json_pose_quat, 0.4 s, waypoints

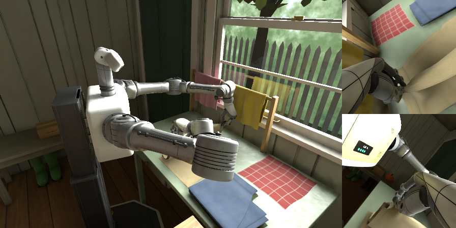R 341 -93 1019, -10 42 -90, -21 88 43, 0, tips 19 52 131, 26 61 136, 5 57 134, -11 54 131. L 721 82 928, -20 42 -89, -39 80 46, 0, tips 19 -51 131, 28 -62 136, 7 -60 135, -11 -54 131. Base. Camera 58 -909 1598, 27 84 -46, 95 -31 -2
{"right": {"position": [0.341, -0.093, 1.019], "rotation": [0.025, 0.113, -0.969, -0.220], "gripper": 0.000, "thumb": [0.019, 0.052, 0.131], "index": [0.026, 0.061, 0.136], "middle": [0.005, 0.057, 0.134], "ring": [-0.011, 0.054, 0.131]}, "left": {"position": [0.721, 0.082, 0.928], "rotation": [0.051, 0.216, -0.947, -0.233], "gripper": 0.000, "thumb": [0.019, -0.051, 0.131], "index": [0.028, -0.062, 0.136], "middle": [0.007, -0.060, 0.135], "ring": [-0.011, -0.054, 0.131]}, "base": [0.000, 0.000, 0.000]}

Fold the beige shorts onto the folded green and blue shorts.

{"right": {"position": [0.355, -0.148, 0.958], "rotation": [0.031, 0.116, -0.959, -0.257], "thumb": [0.022, 0.081, 0.113], "index": [0.020, 0.036, 0.124], "middle": [0.005, 0.048, 0.129]}, "left": {"position": [0.729, 0.054, 0.896], "rotation": [0.060, 0.215, -0.937, -0.269], "thumb": [0.023, -0.082, 0.113], "index": [0.021, -0.038, 0.125], "middle": [0.006, -0.048, 0.129], "ring": [-0.011, -0.055, 0.131]}}
